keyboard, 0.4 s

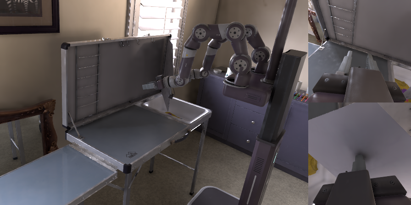R 190 542 1847, -94 31 14, -30 -95 5, 0. L 12 514 1516, -85 38 38, 41 1 91, 42. Base. Camera 1580, 4 37 93, 99 -11 0

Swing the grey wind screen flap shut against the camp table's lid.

R> a44 r8 w10 e3 j2
